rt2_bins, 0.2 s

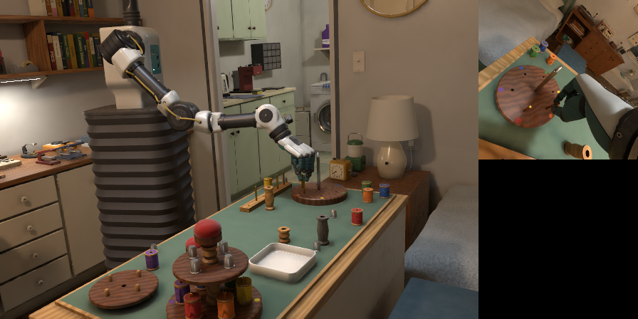R 655 -285 85, 2 1 -100, 92 -38 2, 0, tips 15 37 124, 16 54 126, 6 44 70, -10 40 63, -22 39 56. Base. Camera 750 -1613 479, -21 95 -24, 98 20 -7

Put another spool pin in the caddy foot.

0 128 129 126 128 128 128 255 129 129 127 128 128 128 128 128 127 128 129 127 128 128 128 128 128 128
